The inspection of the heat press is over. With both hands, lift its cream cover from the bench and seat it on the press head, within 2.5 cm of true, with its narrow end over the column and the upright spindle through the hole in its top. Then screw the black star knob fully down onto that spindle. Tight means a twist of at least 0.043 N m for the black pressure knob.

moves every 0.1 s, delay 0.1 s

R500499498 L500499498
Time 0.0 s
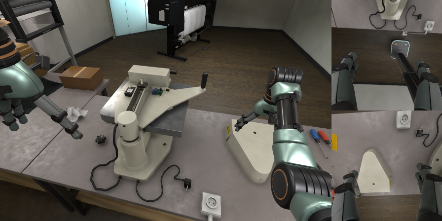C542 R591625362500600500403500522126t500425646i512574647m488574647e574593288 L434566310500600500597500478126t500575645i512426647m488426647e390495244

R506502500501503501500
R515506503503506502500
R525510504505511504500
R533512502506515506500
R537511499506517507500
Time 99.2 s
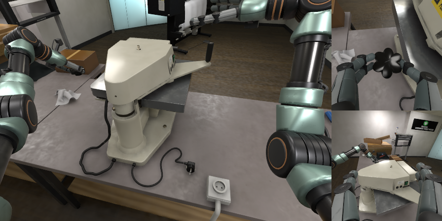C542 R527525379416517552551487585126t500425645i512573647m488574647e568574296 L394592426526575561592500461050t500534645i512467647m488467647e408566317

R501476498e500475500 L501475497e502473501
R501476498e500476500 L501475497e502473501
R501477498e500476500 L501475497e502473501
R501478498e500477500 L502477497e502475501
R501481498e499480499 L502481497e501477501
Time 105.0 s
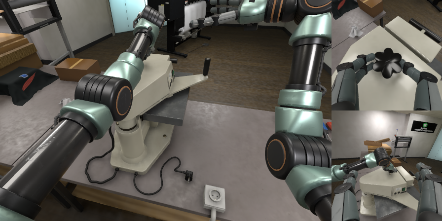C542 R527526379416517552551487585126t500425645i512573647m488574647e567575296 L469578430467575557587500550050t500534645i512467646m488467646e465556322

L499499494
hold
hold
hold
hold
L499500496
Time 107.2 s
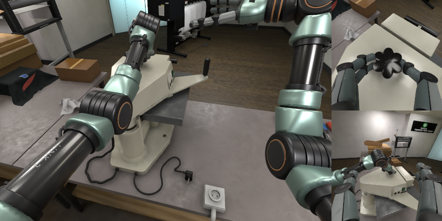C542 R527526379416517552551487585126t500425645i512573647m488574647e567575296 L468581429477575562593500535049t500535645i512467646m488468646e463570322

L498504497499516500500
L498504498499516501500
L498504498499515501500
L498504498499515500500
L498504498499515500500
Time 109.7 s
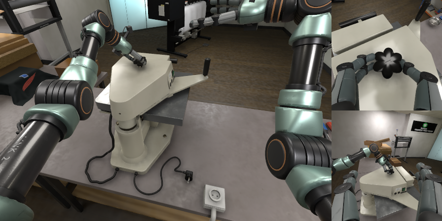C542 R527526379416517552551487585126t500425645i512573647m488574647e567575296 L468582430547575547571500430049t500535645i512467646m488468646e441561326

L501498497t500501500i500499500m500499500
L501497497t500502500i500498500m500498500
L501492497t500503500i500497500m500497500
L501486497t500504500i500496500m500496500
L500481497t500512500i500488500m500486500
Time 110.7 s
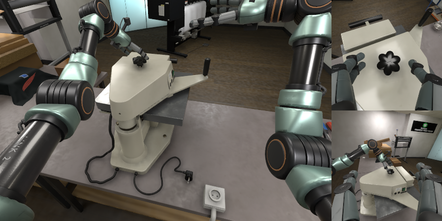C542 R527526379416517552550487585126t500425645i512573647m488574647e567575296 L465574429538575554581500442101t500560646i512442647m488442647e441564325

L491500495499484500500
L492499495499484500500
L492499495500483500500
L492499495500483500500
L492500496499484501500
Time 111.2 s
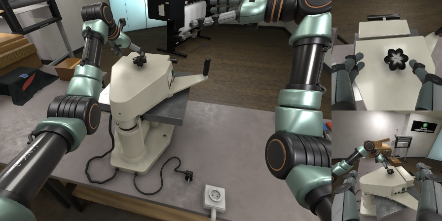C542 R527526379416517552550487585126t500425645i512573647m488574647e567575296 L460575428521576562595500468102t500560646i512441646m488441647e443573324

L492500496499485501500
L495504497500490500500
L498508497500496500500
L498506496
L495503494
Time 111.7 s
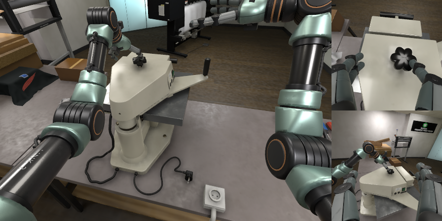C542 R527526379416517552551487585126t500425645i512573647m488574647e567575296 L457577427511576564599500483102t500560646i512441646m488441647e444576323

L488502494
L483501495
L481501501
L482501508
L486501516
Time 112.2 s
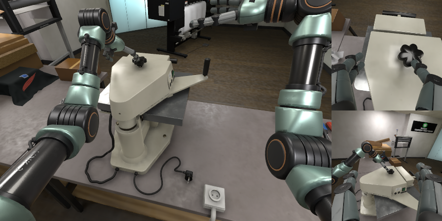C541 R527526379416517552551487585126t500425645i512573647m488574647e567575297 L450577427512576563598499482108t500566644i512441646m488441647e440576324

L493502521t500493501
L503503519t500494501
L511503516
L516503509
L519503503
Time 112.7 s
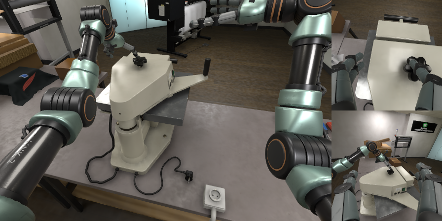C542 R527526379416517552551487585126t500425645i512573647m488574647e567575296 L452577436512576563598499482102t500560645i512441646m488441647e442564325

L519503496t500497501
L517503491
L512504485
L507504481t500501500
L499504480t500503500
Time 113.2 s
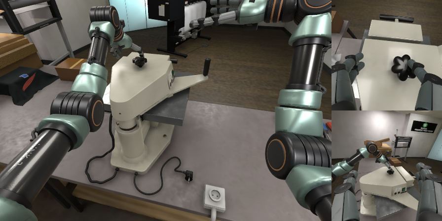C542 R527526379416517552551487585126t500425645i512573647m488574647e568575296 L458577431512576564598499483098t500556646i512441646m488441647e446572324

L492504482t500504500
L486504487t500504500
L483504493t500504499
L482504500t500503499
L484504507
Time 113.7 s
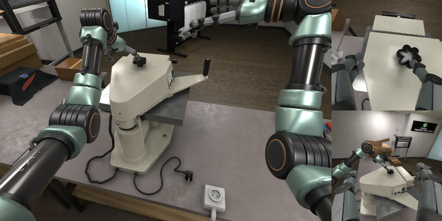C542 R527526379416517552551487585126t500425645i512573647m488574647e567575296 L451577426512576564598499483105t500563645i512441646m488441647e440577323

L488503513
L494502518t500497501
L503503519t500496501
L510503516
L517503510t500496501
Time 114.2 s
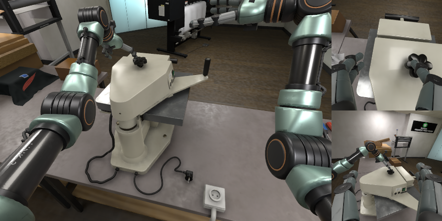C542 R527526380416517552551487585126t500425645i512573647m488574647e568575296 L450577435513576563598498482105t500563645i512441646m488441647e441566325

L519503504
L519503496t500495502
L517503490
L512504485
L507504482
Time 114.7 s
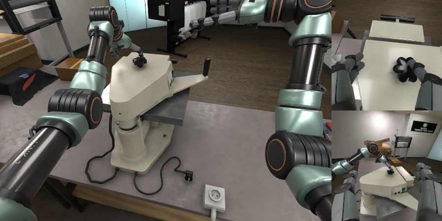C542 R527526379416517552551487585126t500425645i512573647m488574647e568575296 L458577433512576564598499483099t500557647i512441646m488441647e446569325

L499505480t500502500
L492505482
L486505487t500504499
L483505493
L482504500t500503499
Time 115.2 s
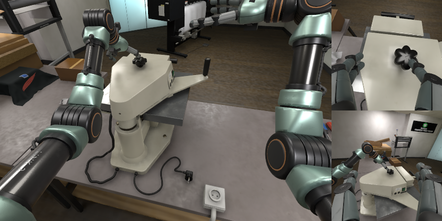C542 R527526379416517552551487585126t500425645i512573647m488574647e567575296 L453577426512576564599499483102t500561646i512441646m488441647e441578323

L484504507
L488503513
L494503518t500497500
L502503519t500496500
L510503516t500496501
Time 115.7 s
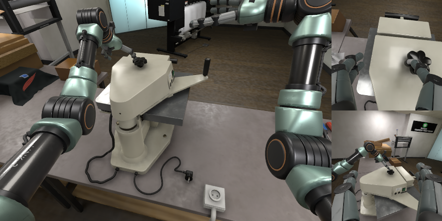C542 R527526380416517552551487585126t500425645i512573647m488574647e568575296 L449578433512576563598499482105t500563645i512441646m488441647e440569325

L516503510t500496501
L519503504t500496501
L519503496t500495501
L517503490
L512504485
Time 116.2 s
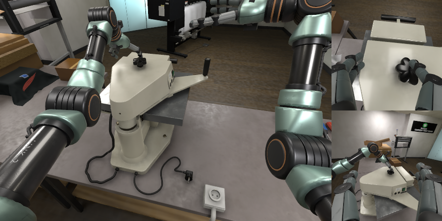C542 R527526379416517552551487585126t500425645i512573647m488574647e567575296 L457578435512576564598499483100t500558645i512441646m488441647e445567325

L507504481t500500501
L499504480t500502500
L493504481t500503500
L487504487t500504500
L483504493t500504500
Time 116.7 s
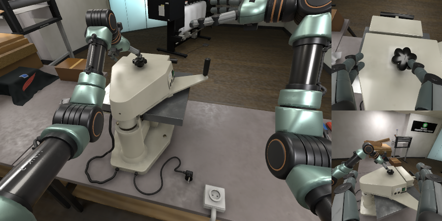C542 R527526379416517552551487585126t500425645i512573647m488574647e567575296 L455578426512576564599499483101t500559646i512441646m488441647e443578323

L481504500t500502500
L482503507
L486502513t500495501
L493502518t500494501
L501502518t500493501
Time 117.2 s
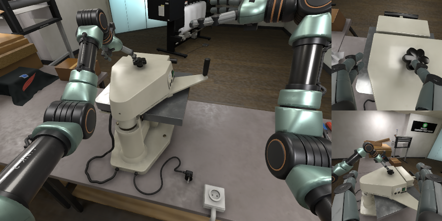C542 R527526379416517552550487585126t500425645i512573647m488574647e567575297 L448578431512576564598499483107t500565645i512441646m488441647e440572324

L508501516t500493501
L508496509t500493501
L504491503
L501490500
Lt500502500
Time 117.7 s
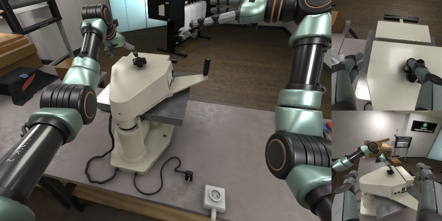C542 R527526379416517552551487585126t500425645i512573647m488574647e567575296 L450576436511577563598500482099t500557646i512441646m488441647e442563325

Lt500503500
hold
hold
hold
L501499498
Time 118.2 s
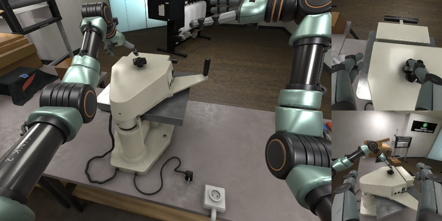C542 R527526379416517552551487585126t500425645i512573647m488574647e567575296 L451575436511577563598500483102t500560646i512441646m488441647e442563325

L501499498
L501499498
hold
hold
hold
L517496491498500500500
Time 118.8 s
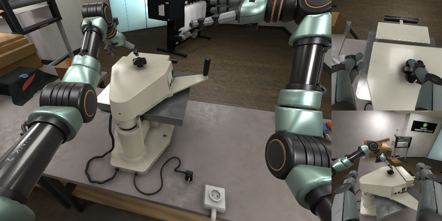C542 R527526379416517552551487585126t500425645i512573647m488574647e567575296 L451576436511577563598500483102t500560646i512441646m488441647e442562325

L534494484496500501500
L544492480495500501500
L540493481495500501500
L526494487
hold
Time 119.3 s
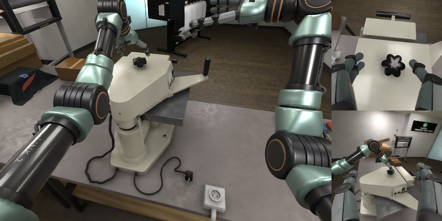C542 R527526379416517552551487585126t500425645i512573647m488574647e567575296 L467573429510581558598500482102t500560646i512441646m488441647e452562325

L499499497
hold
hold
hold
hold
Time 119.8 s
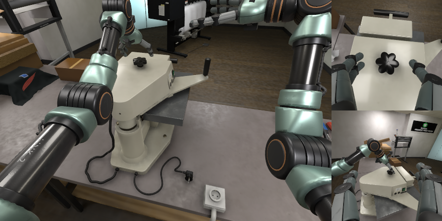C542 R527526379416517552551487585126t500425645i512573647m488574647e568575296 L468573429510581558598500482102t500560646i512441646m488441647e453563324

hold
L500501498500492500500t500491499i500509500m500507499
L501503498500484500500t500488499i500512500m500511499
L503504497500481500500t500489500i500512500m500511500
L503504497500481500500t500493500i500505500m500506500
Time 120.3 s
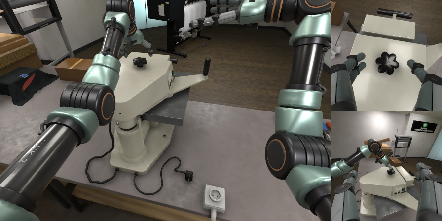C542 R527526379416517552551487585126t500425645i512573647m488574647e568575296 L468574429502581558600500497085t500551645i512449646m488448646e456563324

L502504497500481500500i500505500m500506500
L501504498500482501500t500506500i500502500m500502500
L501511498500489501500t500500501i500508500m500507500
L500517497t500498500i500501500m500502500
L499515497t500495500i500503500m500504500
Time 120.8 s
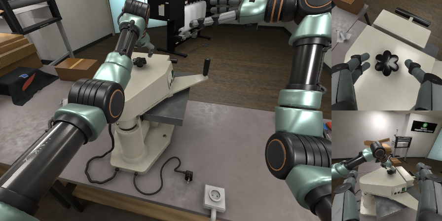C542 R527526379416517552551487585126t500425645i512573647m488574647e567575296 L469579429486581556597500524076t500550646i512457646m488456646e460562323

L499508498t500489499i500506500m500507500
Lt500499500i500498500m500499500
L500500497
Li500496500
Li500498500
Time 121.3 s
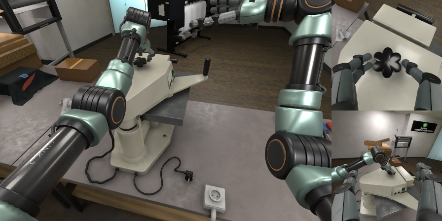C542 R527526379416517552551487585126t500425645i512573647m488574647e567575296 L469582429486581557597500524070t500545646i512457647m488457647e460564323

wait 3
L499498497
hold
L499499497
hold
hold
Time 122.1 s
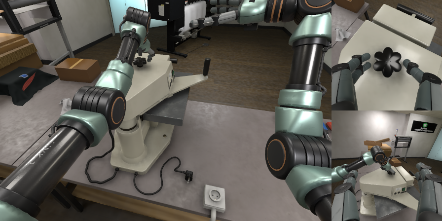C542 R527526379416517552551487585126t500425645i512573647m488574647e567575296 L468582429486581556597500524072t500546646i512456647m488456646e460564323

Lt500495500i500505500m500505500
hold
Li500505500m500505500
Lt500495500i500505500m500505500
Lt500495500i500505500m500505500
Lt500495500i500505500m500505500
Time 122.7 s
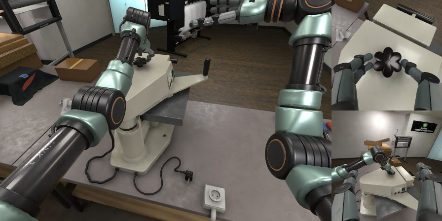C542 R527526379416517552551487585126t500425645i512573647m488574647e567575296 L468582429486581556597500524059t500539646i512463647m488463646e460564323

Lt500495500i500505500m500505500
Lt500500499i500505500m500505500
Li500501500m500499500
Lt500493499i500504500m500504500
Lt500486498i500507499m500508499
Lt500482497i500511498m500512498
Li500512498m500512498
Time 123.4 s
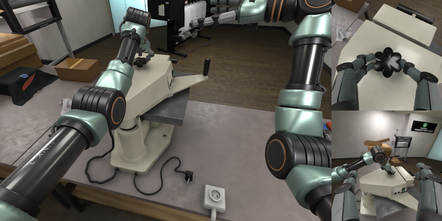C542 R527526379416517552551487585126t500425645i512573647m488574647e567575296 L468582429486581556597500524051t500535645i512466647m488466647e460564323

Lt500484496i500513497m500514497
hold
hold
L499498497500508499500t500485497
L498498497500516499500
L498498497500519499500
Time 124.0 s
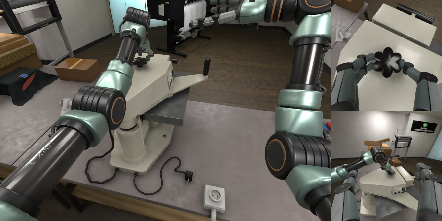C542 R527526379416517552551487585126t500425645i512573647m488574647e567575296 L468582429490582557599500517050t500534645i512467646m488466647e458567323

L498499497501518500500
L499498497501512500500
hold
hold
L500498497500505500500
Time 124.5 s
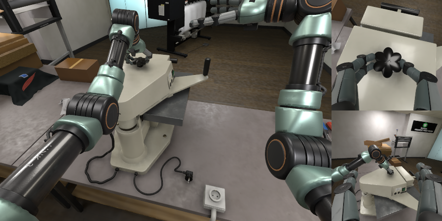C542 R527526379416517552551487585126t500425645i512573647m488574647e567575296 L468582429502581558600500497051t500535645i512467646m488466646e455569323

L499498497500509500500
L499498497500507499500
hold
hold
Lt500488498i500510499m500510499
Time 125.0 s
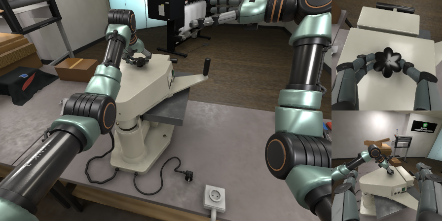C542 R527526379416517552551487585126t500425645i512573647m488574647e567575296 L468582429507581558599500489051t500535645i512467646m488466646e453569323

Lt500496500i500503500m500504500
Lt500501500i500499500m500499500
L499497497500500500500t500502500i500498500m500498500
L499494497t500503500i500497500m500497500
L500490497t500503500i500496500m500496500
L500485497t500512500i500488500m500489500
L499482495t500518500i500482500m500483500
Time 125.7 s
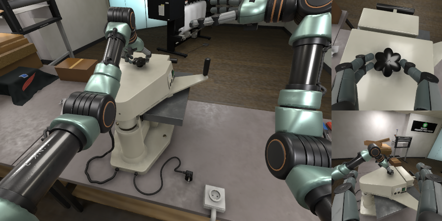C542 R527526379416517552551487585126t500425645i512573647m488574647e567575296 L468579429506581558599500489059t500539646i512463647m488462647e453567324

L498480483t500515500
L496480469
L495480458
L495478455
L496481460
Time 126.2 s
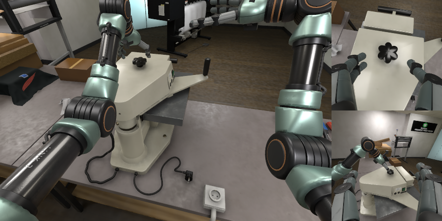C542 R527526379416517552550487585126t500425645i512573647m488574647e567575296 L466569416506581558599500489092t500556646i512446647m488446647e452576322

L497486471
L499492484
L500497494
hold
hold
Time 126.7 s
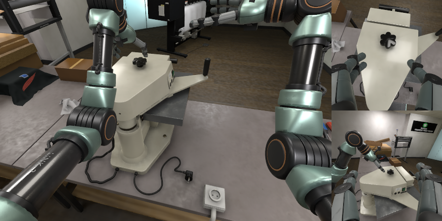C542 R527526379416517552551487585126t500425645i512573647m488574647e567575296 L465565406506581558599500489092t500556646i512446647m488446647e452578322

hold
hold
hold
hold
L501499500
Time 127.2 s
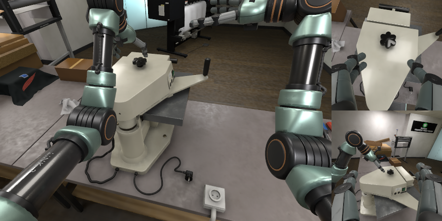C542 R527526379416517552551487585126t500425645i512573647m488574647e567575296 L465565406506581558599500489092t500556646i512446647m488446647e452578322

hold
hold
L500498498
hold
hold
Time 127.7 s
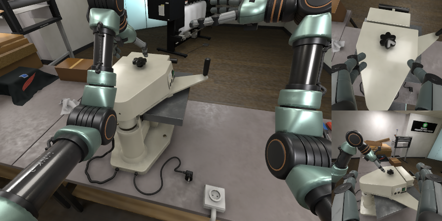C542 R527526379416517552551487585126t500425645i512573647m488574647e567575296 L465564406506581558599500489092t500556646i512446647m488446647e452578322

hold
hold
hold
hold
hold
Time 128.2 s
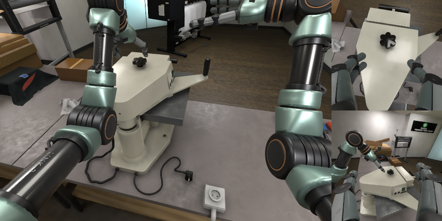C542 R527526379416517552551487585126t500425645i512573647m488574647e567575296 L465564406506581558599500489092t500556646i512446647m488446647e452578322

done
